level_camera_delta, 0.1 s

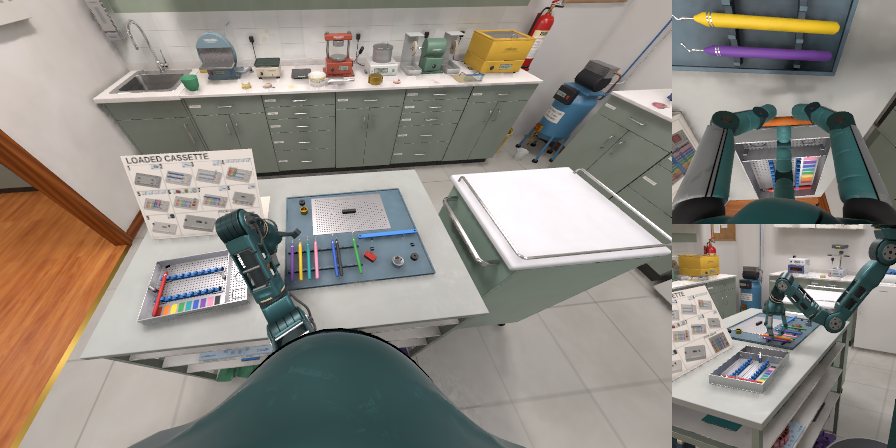R -210 621 354, -7 100 -7, -34 -9 -94, 20, tips 0 -19 153, 17 10 153, -13 8 154. Base. Camera 693, 0 78 63, 100 0 0

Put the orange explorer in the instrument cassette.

R442499487499499503498t500500500i500500500m502499498
